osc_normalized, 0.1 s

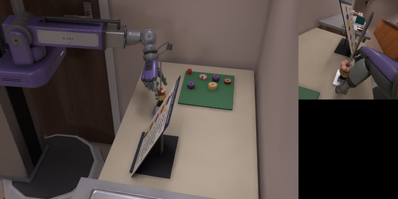R 654 -59 122, 38 -8 -92, -19 -98 0, 65, tips 15 -10 122, 16 103 118, 6 36 87, -9 32 78, -18 32 70. Base. Camera 804 -1246 1030, -13 77 -63, 99 15 -3

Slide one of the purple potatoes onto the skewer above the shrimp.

[0.000, 0.000, 0.000, 0.000, 0.000, 0.000, -0.40, 0.000, 0.000, 0.000, 0.000, 0.000, 0.000, 0.000, 0.000, 0.000, 0.000, 0.000, 0.000, 0.000, 0.000, 0.000, 0.000, 0.000, 0.000]
